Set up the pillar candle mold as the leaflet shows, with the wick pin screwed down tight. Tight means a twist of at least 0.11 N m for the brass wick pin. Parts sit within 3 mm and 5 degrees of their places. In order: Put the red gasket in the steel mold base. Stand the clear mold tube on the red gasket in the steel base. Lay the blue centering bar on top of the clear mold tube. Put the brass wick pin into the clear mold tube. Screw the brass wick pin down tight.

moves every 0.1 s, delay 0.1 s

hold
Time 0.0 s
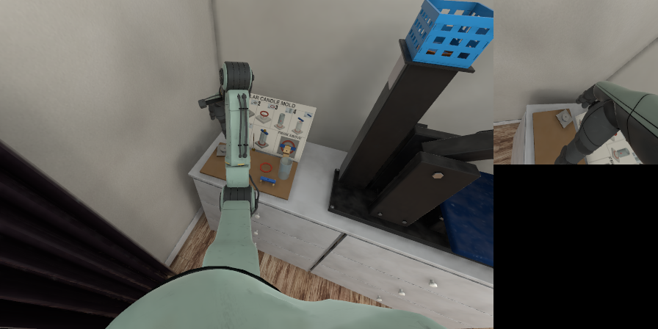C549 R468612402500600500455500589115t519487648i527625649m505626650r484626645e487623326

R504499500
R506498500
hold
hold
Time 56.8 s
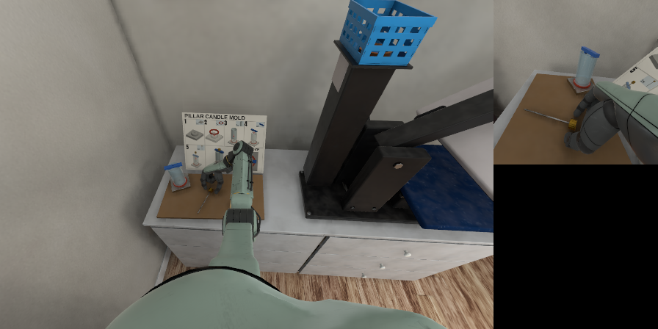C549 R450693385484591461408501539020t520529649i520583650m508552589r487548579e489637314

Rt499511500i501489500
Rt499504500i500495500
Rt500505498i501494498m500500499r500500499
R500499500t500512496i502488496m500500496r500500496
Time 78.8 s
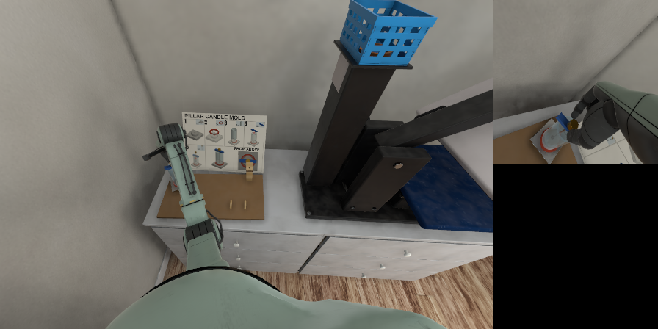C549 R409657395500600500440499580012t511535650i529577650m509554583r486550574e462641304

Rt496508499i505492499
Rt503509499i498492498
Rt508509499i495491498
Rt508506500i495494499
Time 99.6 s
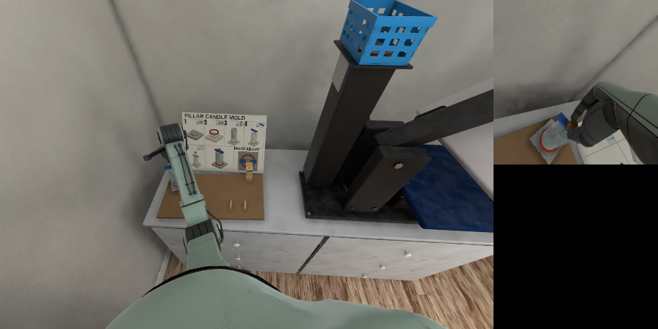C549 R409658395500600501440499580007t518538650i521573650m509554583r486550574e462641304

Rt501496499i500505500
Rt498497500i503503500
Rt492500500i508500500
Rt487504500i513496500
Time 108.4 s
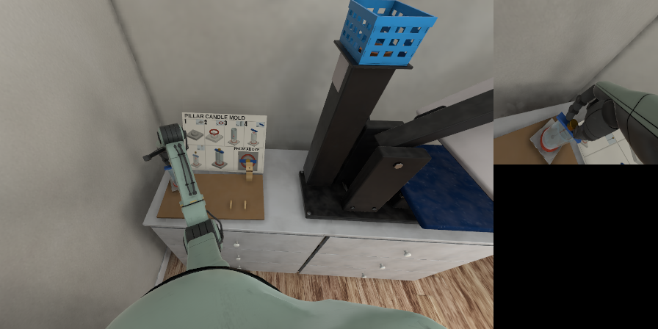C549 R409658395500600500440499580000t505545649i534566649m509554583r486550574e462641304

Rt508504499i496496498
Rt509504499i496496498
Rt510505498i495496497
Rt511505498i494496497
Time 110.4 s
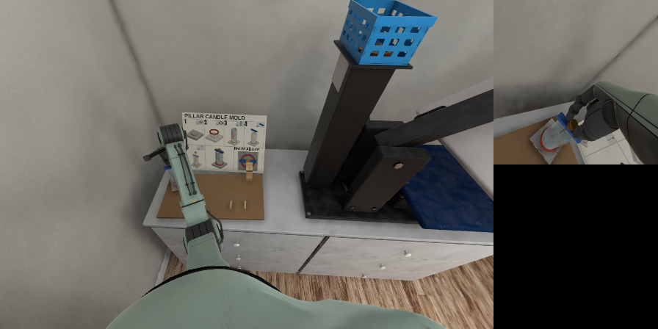C549 R409658395500600500440499580000t506545649i534566650m509554583r486550574e462641304

Rt509504499i496497498
Rt510504499i495496498
Rt511505498i495496497
Rt511506498i494495497
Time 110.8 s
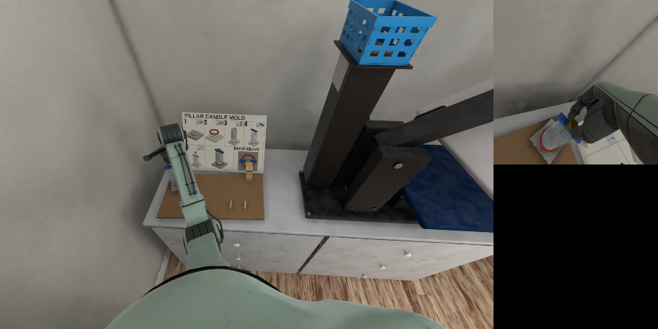C549 R409658395500600501440499580002t509541649i530570650m509554583r486550574e462641304

Rt511507498i494495498
Rt510508498
Rt509509498i498493498
Rt503499500i498502500
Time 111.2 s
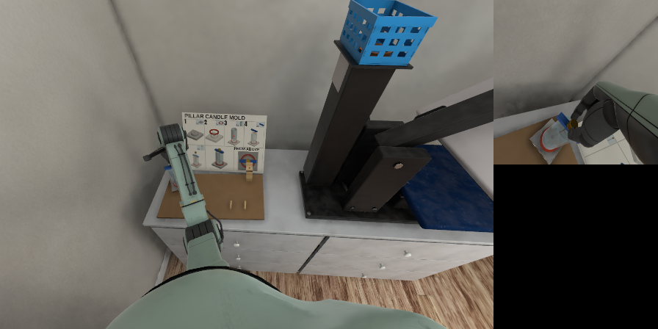C549 R409658395500600501440499580007t517538649i522573650m509554583r486550574e462641304

Rt501496500i499505500
Rt500496500i501504500
Rt495498500i506502500
Rt488502500i511498500
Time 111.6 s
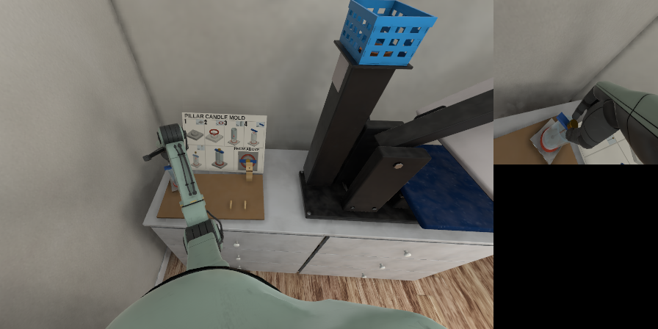C549 R409658395500600501440499580013t519534649i522578650m509554583r486550574e462641304

Rt485507499i513494499
Rt490509499i510492499
Rt497508499i503492499
Rt504508500i497492499
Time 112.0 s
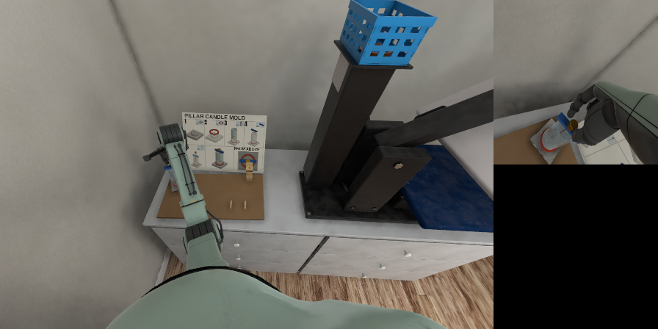C549 R409658395500600500440499580002t503541649i537571649m509554583r486550574e462641304

Rt507509499i494491498
Rt509506500i496495499
Rt508505500i497496499
Rt509504499i497496498
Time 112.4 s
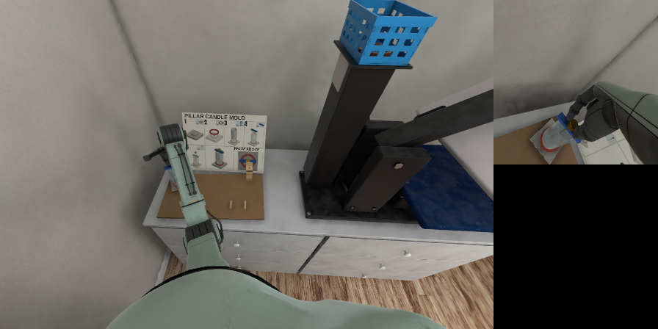C549 R409658395500600500440499580000t506544649i533567650m509554583r486550574e462641304

R500501500t509504499i495496498
Rt510505499i494496498
Rt511506498i494496498
Rt511507498i495495498
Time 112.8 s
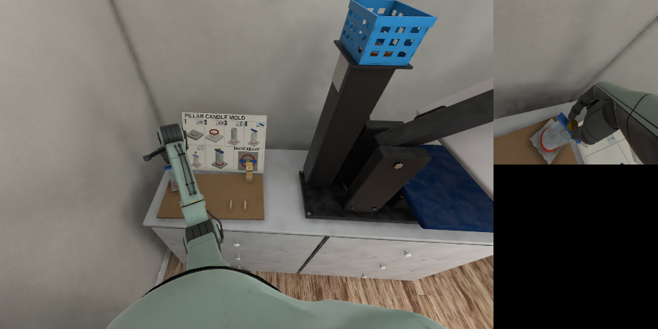C549 R409658395500600501440499580003t510540649i528571650m509554583r486550574e462641304

Rt510508497i495494497
Rt509508498
Rt504499500i498501500
Rt502496500i500504500
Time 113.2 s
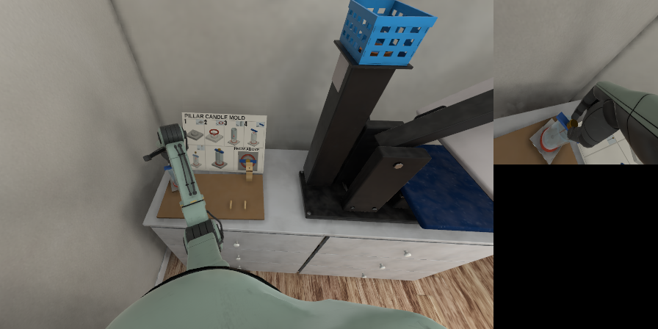C549 R409658395500600501440499580007t518538649i521574650m509554583r486550574e462641304

Rt501495500i500505500
Rt496497500i503503500
Rt490501500i509499500
Rt486506500i513495500
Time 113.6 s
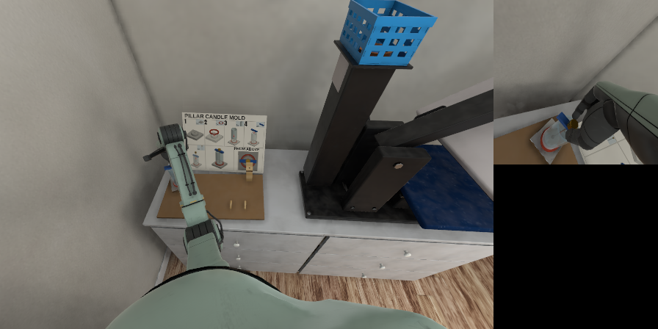C549 R409658395500600500440499580014t517533649i524578650m509554583r486550574e462641304

Rt487508500i512492500
Rt494508500i506492500
Rt502509499i499492499
Rt508510499i495491498
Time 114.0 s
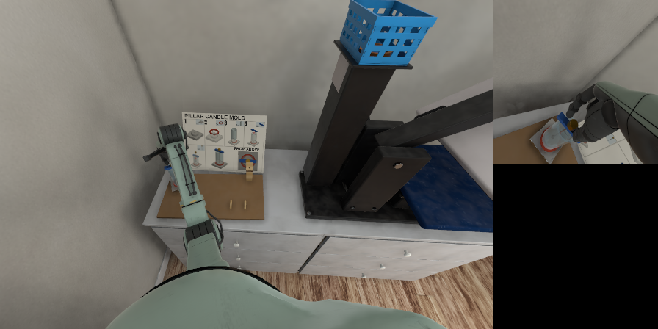C549 R409658395500600500440499580001t503542649i537569650m509554583r486550574e462641304

Rt508508499i495492498
Rt507503500i496496499
hold
Rt508502499i496497498
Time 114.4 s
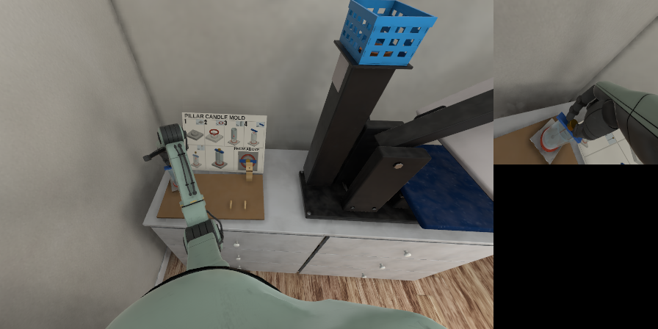C549 R409658395500600501440499580000t507546649i533567650m509554583r486550574e462641304

Rt509503499i495497498
Rt510503498i494497497
Rt510504498i494495497
Rt510506498i495494498
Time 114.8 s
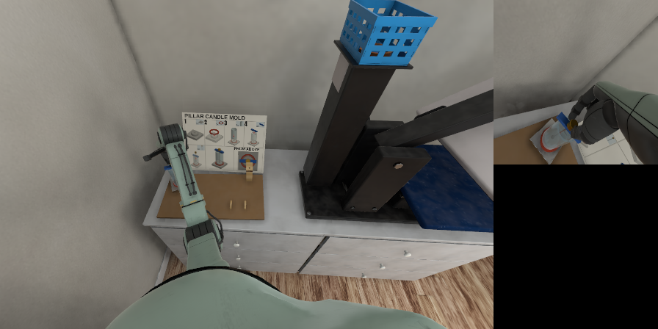C549 R409658395500600500440499580003t512541649i527571650m509554583r486550574e462641304

Rt509507498i496493498
Rt508508498
Rt503497500i499502500
Rt501495500i500505500
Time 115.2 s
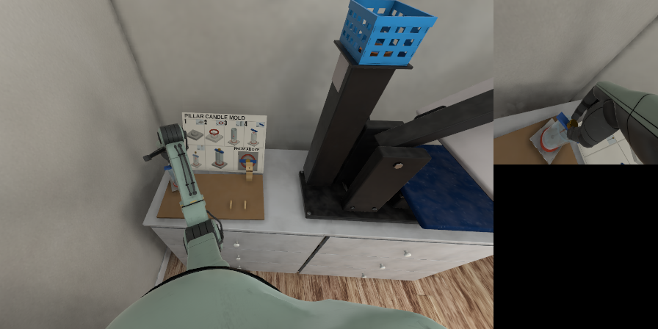C549 R409658395500600501440499580007t519538649i521574650m509554583r486550574e462641304

Rt498496500i502504500
Rt493499500i507501500
Rt487504500i512497500
Rt486508500i513493500
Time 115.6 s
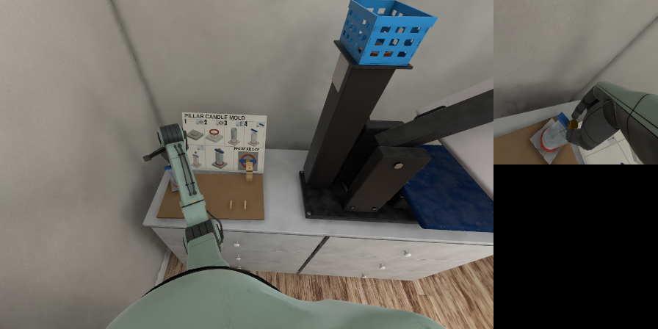C549 R409658395500600500440499580013t514534649i526577650m509554583r486550574e462641304

Rt491508499i509492499
Rt499508499i502492499
Rt505509499i496492498
Rt508509500i494491498
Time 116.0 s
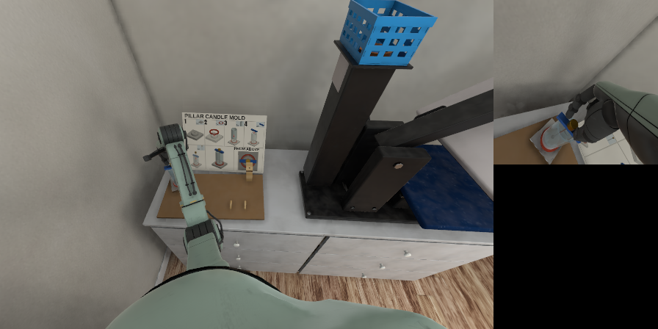C549 R409658395500600500440499580000t504543649i536568649m509554583r486550574e462641304

Rt508505500i496495499
Rt508504500i497496499
Rt509504499i496496498
Rt509504499i495497498
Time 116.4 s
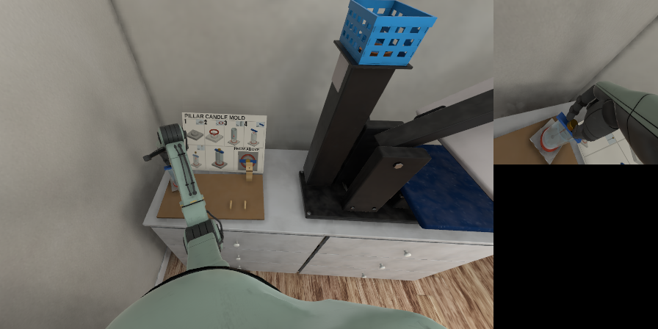C549 R409658395500600501440499580000t507543649i533567650m509554583r486550574e462641304

Rt510505498i494497497
Rt511506498i494496497
Rt511506498i495495498
R500500500t510507498i495493498
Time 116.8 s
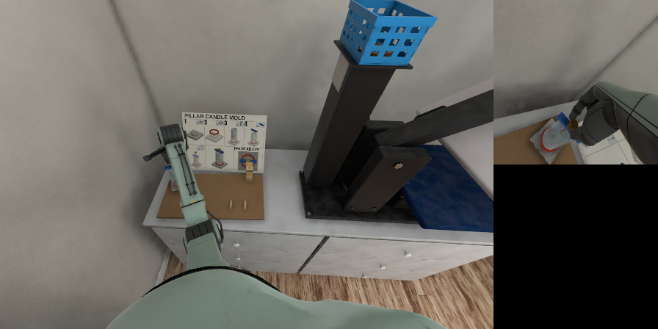C549 R409658395500600500440499580005t513539649i526572650m509554583r486550574e462641304

Rt509508498
Rt503499500i498501500
Rt501496500i500504500
Ri501505500
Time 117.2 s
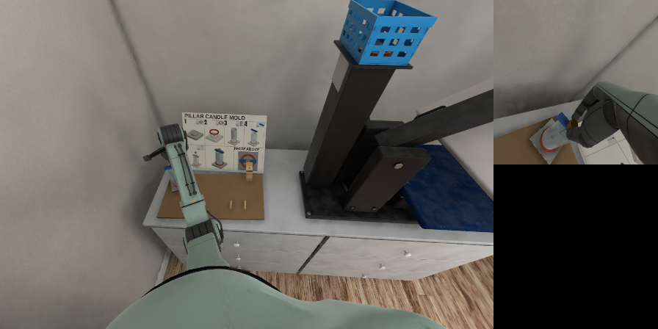C549 R409658395500600501440499580009t519536649i521575650m509554583r486550574e462641304

Rt496498500i505503500
Rt490502500i510499500
Rt486506500i513494500
Rt488508500i511492500
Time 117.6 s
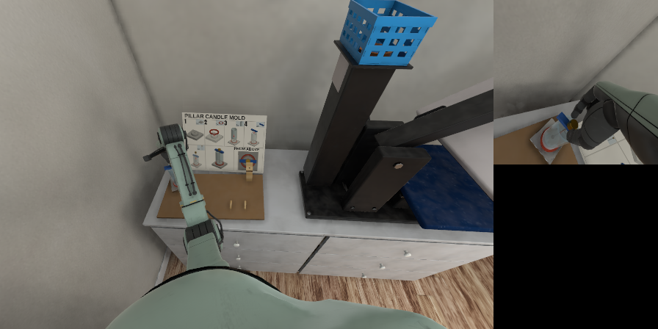C549 R409658395500600500440499580012t511535649i530577650m509554583r486550574e462641304

Rt495508499i504492499
Rt503509499i498492498
Rt508509499i495491498
Rt508505500i495494499
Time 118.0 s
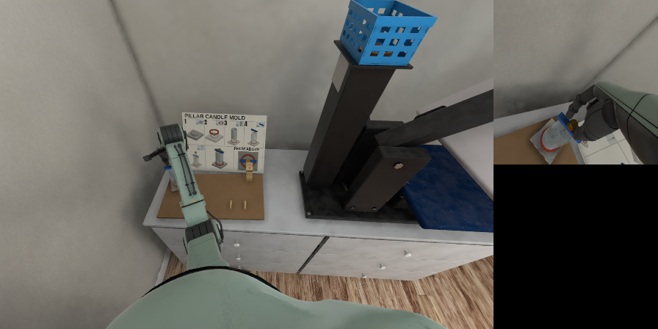C549 R409658395500600500440499580000t505544649i535567649m509554583r486550574e462641304

Rt508505500
Rt508504499i496496498
Rt509504499i496496498
Rt510504499i495496498
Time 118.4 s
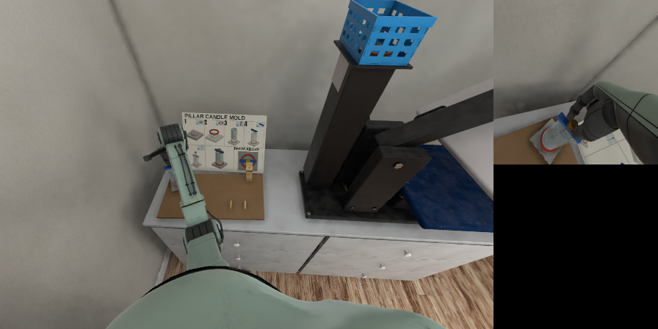C549 R409658395500600501440499580000t507543649i532568650m509554583r486550574e462641304

Rt511505499i495496498
Rt511506498i494495497
Rt511508497i495494497
Rt509509497i496493497
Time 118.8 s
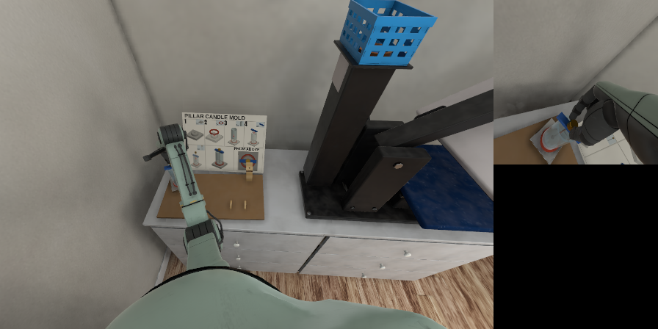C549 R409658395500600500440499580006t514538649i525572650m509554583r486550574e462641304

Rt504500500i497501500
Rt502497500i499503500
Rt502496500i500505500
Rt499497500i503503500
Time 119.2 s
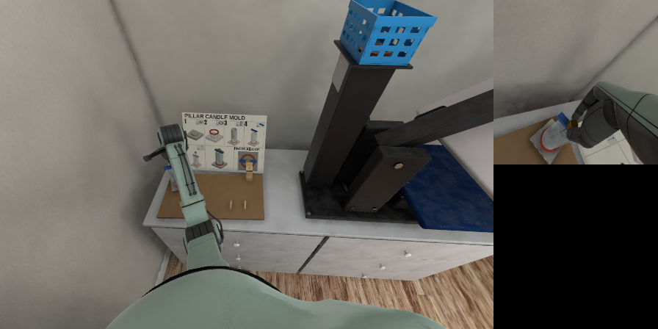C549 R409658395500600500440499580010t519536649i521576650m509554583r486550574e462641304

Rt492500500i508501500
Rt486504500i512496500
Rt486508500i512493500
Rt492508500i507492500
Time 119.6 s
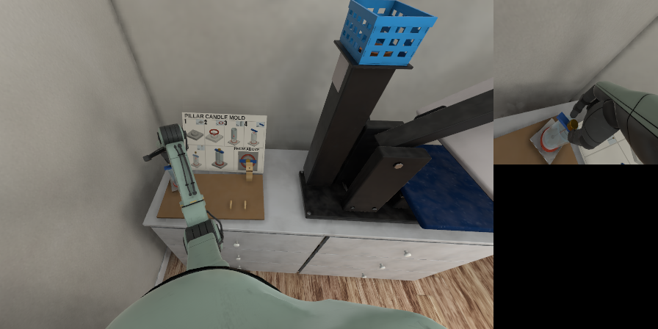C549 R409658395500600500440499580010t508536649i532575650m509554583r486550574e462641304

Rt501509499i501492499
Rt507509499i496491498
Rt508509499i495491498
Rt508505500i496495499
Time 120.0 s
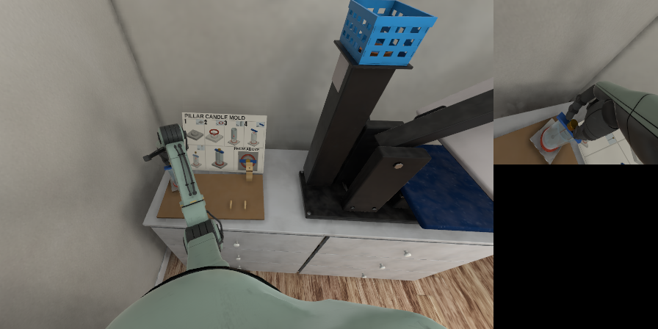C549 R409658395500600500440499580000t505544649i535566649m509554583r486550574e462641304

Ri496496498
Rt509504499i496497498
Rt510504499i495497498
Rt511505498i494496498
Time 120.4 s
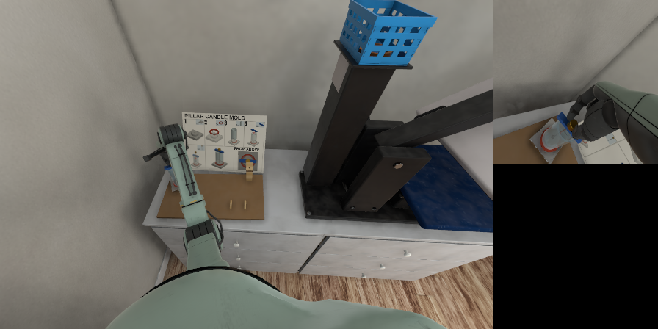C549 R409658395500600500440499580000t507542649i532568650m509554583r486550574e462641304

Rt512506498i494496498
Rt512507498i495495498
Rt511508498i496494498
Ri497493498
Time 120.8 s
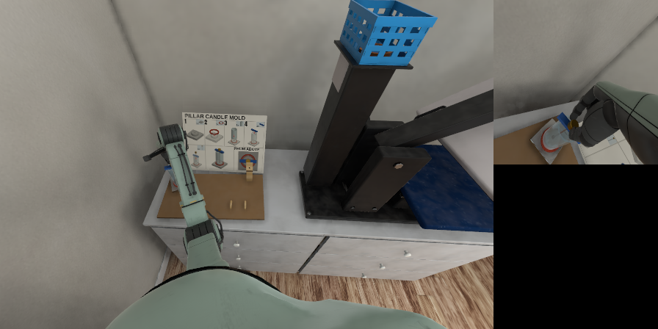C549 R409658395500600500440499580006t515538649i524572650m509554583r486550574e462641304

Rt504507498i498495498
Rt502500499i499501499
Rt501495500i500505500
Ri500505500
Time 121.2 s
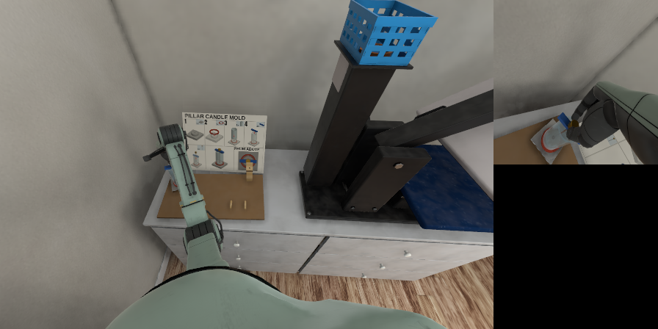C549 R409658395500600500440499580008t519537649i521574650m509554583r486550574e462641304

hold
hold
hold
hold
Rm500500502r500499502
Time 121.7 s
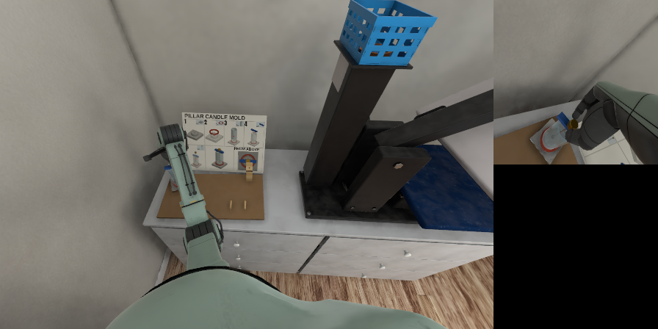C549 R409658395500600500440499580014t519533649i522578650m509554583r486550575e462641304

Ri499501500m499500503r500498505
hold
Ri499502501
Rt500492501i500510502m500498508r500500501
Rt500479502i502523503m499509535
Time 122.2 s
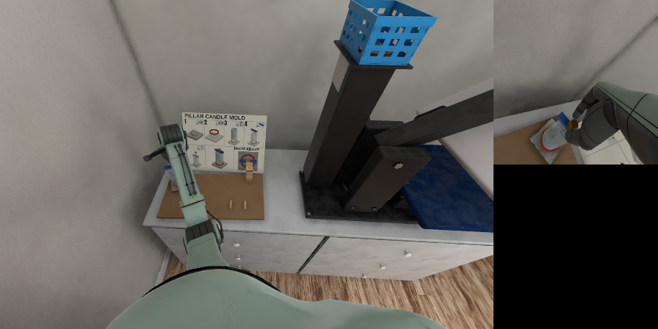C549 R409658395500600500440499580016t519533649i521581651m508554587r486548579e462641304

Rt500464500i506534500m498539556
Rt500464497i507526498m500566549
Ri507516498m502560524
Ri504508499m502526505
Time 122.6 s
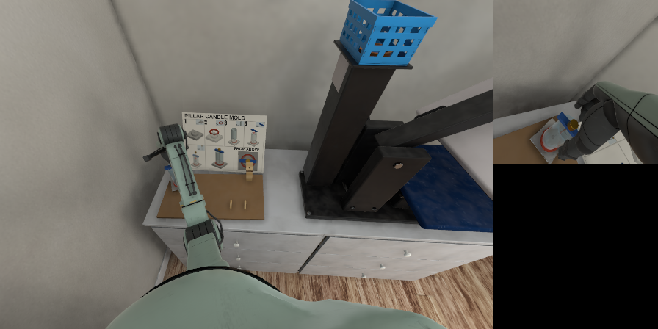C549 R409658395500600500440499580098t519493649i527616651m507605649r486548580e462641304

Rt501496499i502506498m501512499
Ri501505499
Rt500499500m500505500
Rt500506501i500497500m500498500
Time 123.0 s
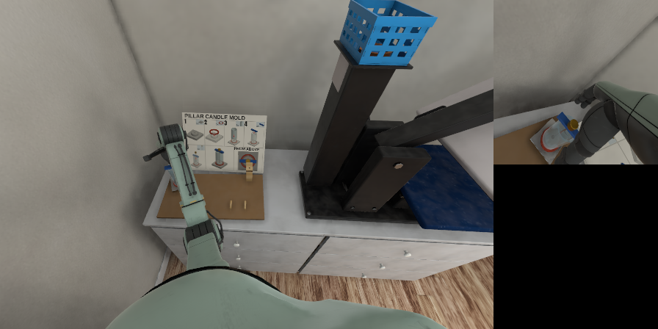C549 R409658395500600500440499580115t520487647i530625649m508625649r486548580e462641304

R501500499501500501500t500510501i500492501m500493500
R501500499503500502500t500512501i500490501m500491500
R501500499503500502500t500509500i500490500m500490500
Rt500507500i500490500m500490500
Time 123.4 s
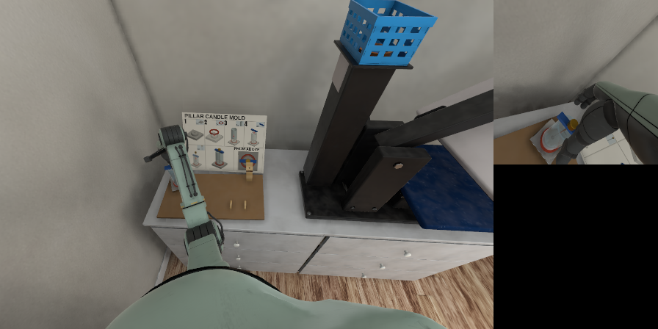C549 R409658395498600503440496580100t520497649i530615650m508617650r486548580e463643302

Rt500503498i500490500m500489500
Rt500503498i500490500m500489500
Rt500506500i500490500m500489500
Rt500509500i500490500m500490500
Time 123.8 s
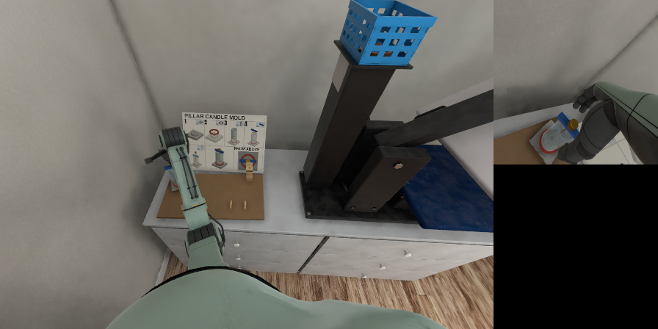C549 R409658395497600504440495580079t520504648i530601650m508603650r486548580e463643302

Rt500510500i500490500m500490500
Rt500511500i500489500m500490500
Rt500511500i500489500m500489500
Rt500511500i500495500m500490500
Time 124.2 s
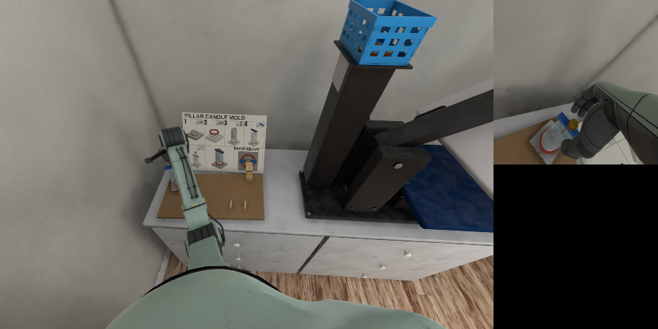C549 R409658395497600504440495580052t520517649i530588650m508590650r486548580e463643302

Rt500510500i500496500m500495500
Rt499500500m500499500
Rt500510498i500492498m500494498r500500498
Rt500501500i500499500m500499500r500500501
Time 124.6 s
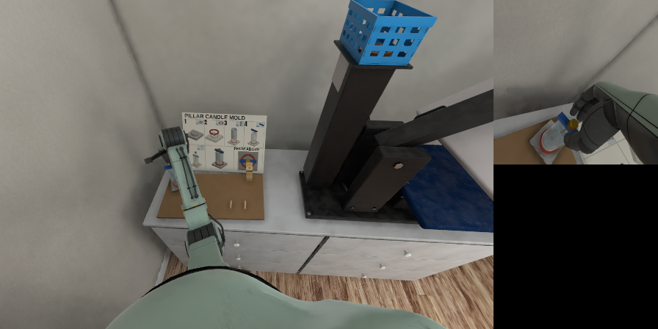C549 R409658395497600504440495580038t519525649i530582650m508583650r486548580e463643302

Rt500504500r500500501
Rt501507499i500498500m500497500r500500499
Rt500499500i501500500m500500501r500501500
Rt500500501i500497500m500497500r500500501
